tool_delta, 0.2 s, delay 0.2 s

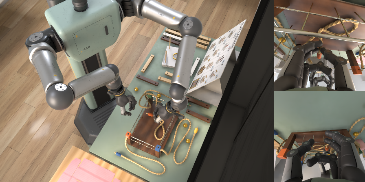R -109 1340 713, 30 94 -15, 44 1 90, 26, tips 0 -23 145, 23 24 147, 0 21 147, -23 -21 97. L 22 1366 686, -43 89 17, -37 0 -93, 3, tips 0 12 146, 23 -1 142, 0 -9 146, -23 22 98. Base. Camera 1442, -5 85 52, 100 6 0

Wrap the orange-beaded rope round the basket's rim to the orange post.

R500500500500500500501t500499500i500500500m500500500r500500500 L500501499500500500497t500498499i500500500m500505498r500500501 B500500500
